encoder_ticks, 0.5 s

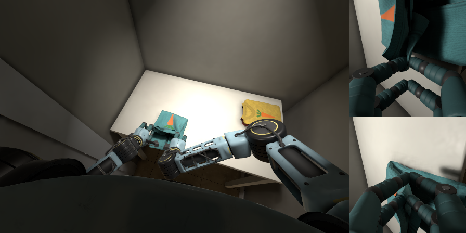R joints 57 -1 -123 96 12 -94 -52, 359 31 77, 72 -8 -68, -68 8 -73, 0, tips 19 -2 131, 19 7 133, -19 5 132, -19 -10 132. L joints -32 31 -21 122 -18 -41 42, 377 197 78, 73 -8 -68, -68 8 -73, 0, tips 19 8 128, 19 -7 128, -19 -5 127, -19 5 127. Torso joints 836. Base. Camera 117 14 719, 49 10 -87, 19 -98 0
2700,2042,652,3141,2180,974,1456,0,19,-2,131,19,7,133,-19,5,132,-19,-10,132,1682,2400,1808,3437,1848,1586,2531,0,19,8,128,19,-7,128,-19,-5,127,-19,5,127,836,0,0,2048

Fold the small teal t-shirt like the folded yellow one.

2644,2007,611,3084,2138,961,1491,0,19,25,111,19,-35,99,-19,-34,100,-19,32,100,1620,2358,1830,3391,1753,1686,2570,0,18,-12,117,19,24,106,-19,23,108,-19,-23,107,836,0,0,2048
